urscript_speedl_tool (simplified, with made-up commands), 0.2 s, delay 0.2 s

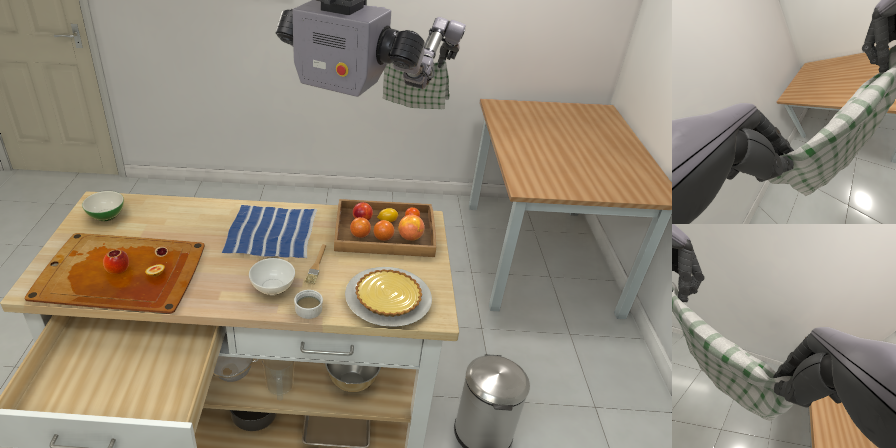R 486 945 2548, -20 98 7, 27 -1 96, 1, tips 14 41 124, 21 55 127, 5 58 123, -12 43 56, -28 40 51. L 273 947 2670, 14 98 -12, -70 1 -71, 2, tips 14 -41 124, 21 -56 127, 5 -60 124, -12 -43 56, -28 -40 51. Base. Camera 1452, 1 58 81, 100 -2 0

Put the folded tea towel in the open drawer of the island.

right: speedl(in_tool([0.000, 0.000, 0.000, 0.00, 0.00, 0.00]), a=5)
right: rq_move(255)
right: set_thumb([0.000, 0.000, 0.000])
right: set_index([0.000, 0.000, 0.000])
right: set_middle([0.000, 0.000, 0.000])
right: set_ring([0.000, 0.000, 0.000])
right: set_little([0.000, 0.000, 0.000])
left: speedl(in_tool([0.000, 0.000, 0.000, 0.00, 0.00, 0.00]), a=5)
left: rq_move(255)
left: set_thumb([0.000, 0.000, 0.000])
left: set_index([0.000, 0.000, 0.000])
left: set_middle([0.000, 0.000, 0.000])
left: set_ring([0.000, 0.000, 0.000])
left: set_little([0.000, 0.000, 0.000])
set_base([-0.327, -0.014, 0.32])
